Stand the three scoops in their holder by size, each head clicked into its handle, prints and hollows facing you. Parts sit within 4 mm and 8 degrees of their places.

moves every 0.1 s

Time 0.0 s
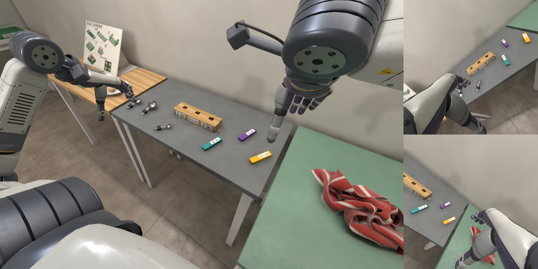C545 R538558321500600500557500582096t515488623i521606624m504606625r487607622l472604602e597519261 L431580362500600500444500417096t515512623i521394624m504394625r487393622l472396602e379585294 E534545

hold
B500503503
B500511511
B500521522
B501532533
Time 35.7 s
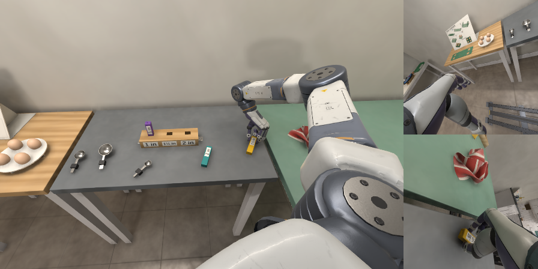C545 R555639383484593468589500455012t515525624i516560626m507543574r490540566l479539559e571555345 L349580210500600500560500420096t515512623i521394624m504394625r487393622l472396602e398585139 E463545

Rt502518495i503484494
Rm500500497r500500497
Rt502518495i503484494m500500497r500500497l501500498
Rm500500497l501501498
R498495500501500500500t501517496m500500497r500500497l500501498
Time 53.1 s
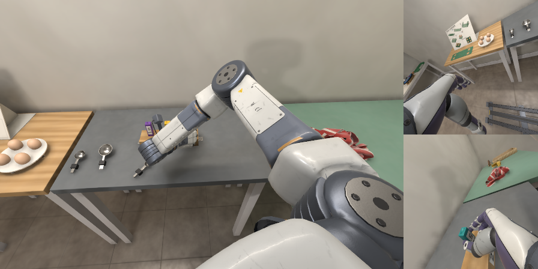C545 R482622387496538592600502503010t516528624i516562625m507545563r490543556l478542551e518555350 L349580210500600500560500420096t515512623i521394624m504394625r487393622l472396602e398585139 E463545

hold
hold
hold
R500500500t501515496i502486496
R500500499t501507498i501494498
R500499498t500499500i500501500
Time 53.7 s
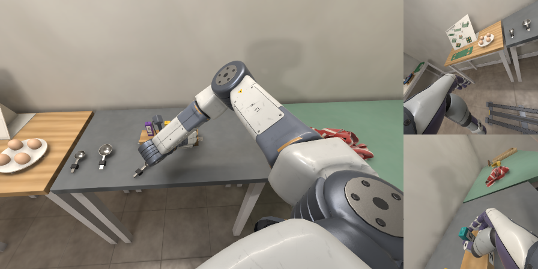C545 R482622386496538592600502503010t516528624i516562626m507545563r490543556l478542551e518555350 L349580210500600500560500420096t515512623i521394624m504394625r487393622l472396602e398585139 E463545

R500498497t500497500i500502500
R501495492t500496500i500504500
R501492486t500488500i500514500m500500502r500499502l500499501
R503484483499498499500t499487500i499516500m500499507r500498506l501498505
R506476483498496499500t499491500i499511500m500499509r500499504l500499503e507474501
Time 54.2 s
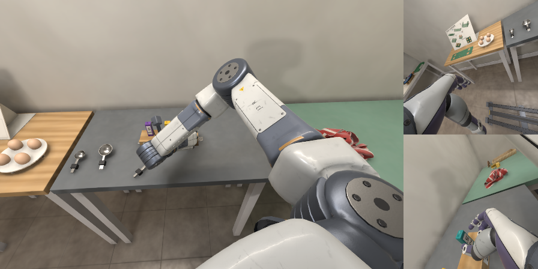C545 R482618381495539592600502504028t516517624i516575626m507544565r490542558l478541553e519553350 L349580210500600500560500420096t515512623i521394624m504394625r487393622l472396602e398585139 E463545

R511465484496492498500t500497500m500499507r501497504l501498505e517463502
R514457485495490497500m500500505r500498504l500500503e528457502
R516454488494489497500e537458500
R516455491494489498500r500500502l500500502e537461496
R515461493495490498500r500500502
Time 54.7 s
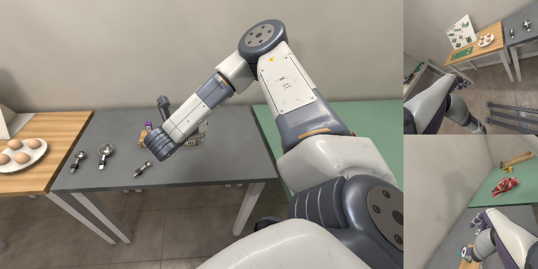C545 R489597374481547586598499522032t515514624i515579626m507544574r490539564l478540558e533532350 L349580210500600500560500420096t515512623i521394624m504394625r487393622l472396602e398585139 E463545

R512467495496492498500
R510476496497493498500r500501501
R509484497498495499500r500501501l501500501
R506492498
R502498500499499500500
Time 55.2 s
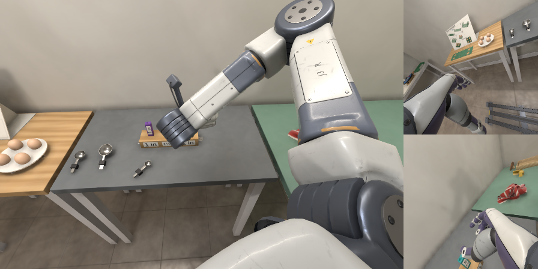C545 R493586371473552581594499533032t515514624i515579626m507544574r490540566l479540559e547524347 L349580210500600500560500420096t515512623i521394624m504394625r487393622l472396602e398585139 E463545

hold
hold
hold
B499498497
B497494488
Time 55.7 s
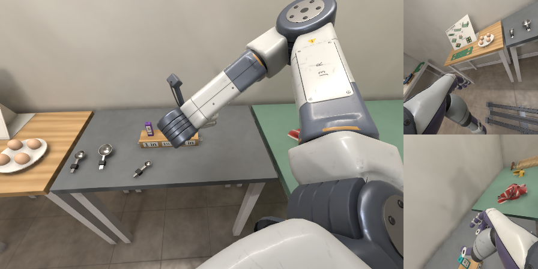C545 R493586371472553580594499533032t515514624i515579626m507544574r490540566l479540560e547523347 L349580210500600500560500420096t515512623i521394624m504394625r487393622l472396602e398585140 E463545

B493489475
R502500501 B489483462
B486477450
B484472441
B483467434
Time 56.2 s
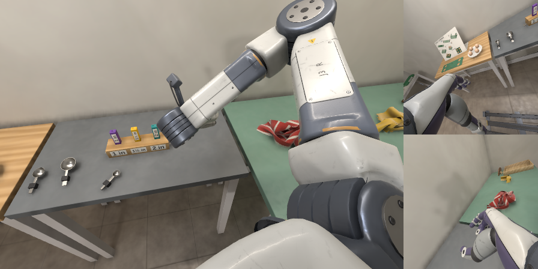C545 R493586371472553580594499533032t515514624i515579626m507544574r490540566l479540560e548523347 L349580210500600500560500420096t515512623i521394624m504394625r487393622l472396602e398585140 E463545

B483464429
B485462425
B488461426
B490462429
B492464433
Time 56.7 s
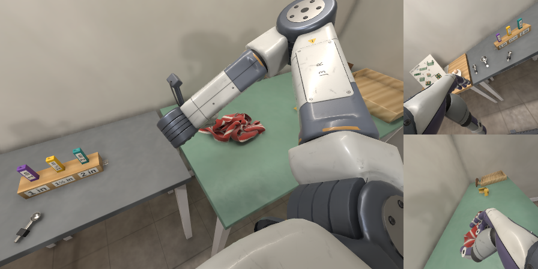C545 R493586371472553580594499533032t515514624i515579626m507544574r490540566l479540560e547523347 L349580210500600500560500420096t515512623i521394624m504394625r487393622l472396602e398584139 E463545

B495467440
B497472449
B499478460
B500485472
B500493486
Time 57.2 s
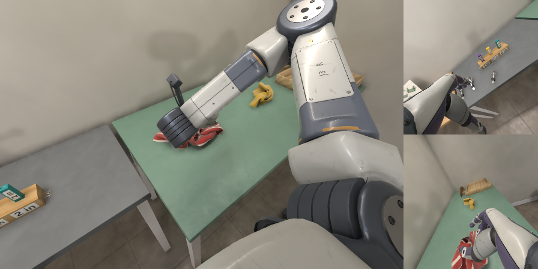C545 R493586371472553580594499534032t515514624i515579626m507544574r490540566l479540560e547523346 L349579210500600500560500420096t515512623i521394624m504394625r487393622l472396602e397584139 E463545

hold
hold
hold
hold
hold
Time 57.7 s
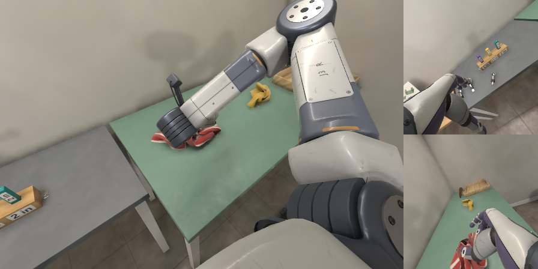C545 R493586371472553580594499533032t515514624i515579626m507544574r490540566l479540560e548523347 L349580210500600500560500420096t515512623i521394624m504394625r487393622l472396602e398585140 E463545

hold
hold
hold
E507500
E526500
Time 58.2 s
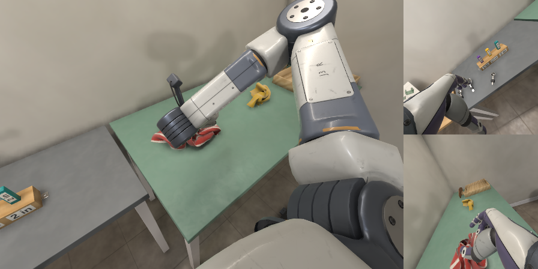C545 R494586371473553581595499533032t515514624i515579626m507544574r490540566l479540560e548523347 L349580211500600500560500420096t515512623i521394624m504394625r487393622l472396602e397585140 E463545

E555500
E587500
E616500
E637500
E649500
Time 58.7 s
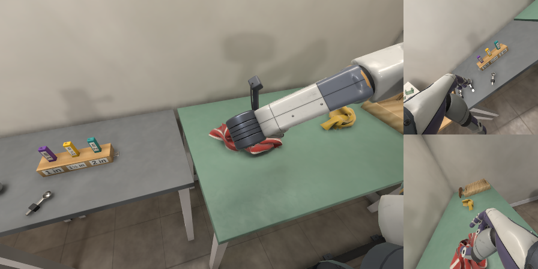C545 R559586356513553584599499486032t515514624i515579626m507544574r490540566l479540560e596523310 L357580280500600500516500401096t515512623i521394624m504394625r487393622l472396602e367585195 E490545

E652500
E644500
E626500
E600500
E566500
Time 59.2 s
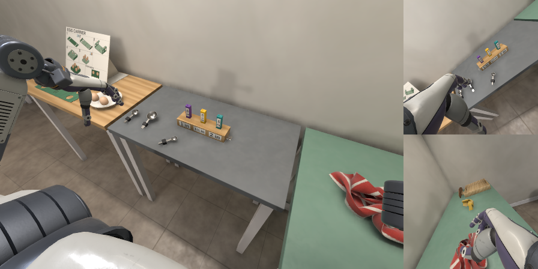C545 R626586286564553556567499426032t515514624i515579626m507544574r490540566l479540560e624523227 L422580358500600500449500414096t515512623i521394624m504394625r487393622l472396602e375585285 E530545

hold
hold
hold
hold
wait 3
Lm500501500
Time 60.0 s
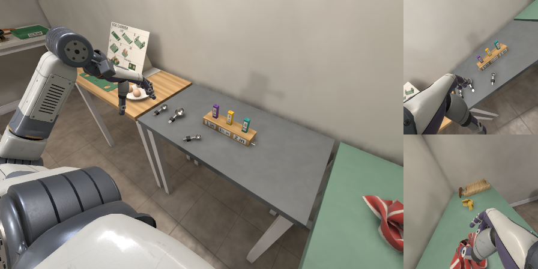C545 R634586263572553544553499415032t515514624i515579626m507544574r490540566l479540560e622523205 L445580368500600500435500424096t515512623i521394624m504394625r487393622l472396602e387585305 E540545

Li498500500m500515500r500508501l500501501
Li496500500m500547485r500538496l502520507
Li495500500m501555465r502563471l505552498
Lm502541453r502553450l507562471
Li498500500m502517464r502526452l505541452
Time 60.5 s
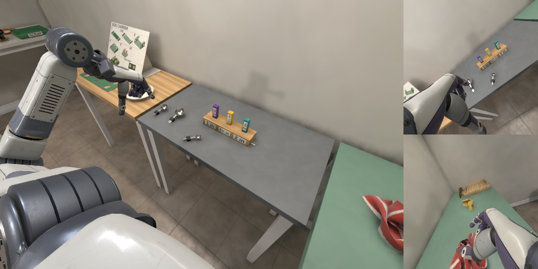C545 R634586263572553544553499415032t515514624i515579626m507544574r490540566l479540560e622523205 L445580368500600500435500424073t515512623i516395624m505452592r489455594l477448600e387585305 E540545

Lm501505483r501505473l502514462
Ll500500483
Lm500501499
L503504501500498500500t500489501i500511501r500499499l501499498
L508510504500495501500r500499499
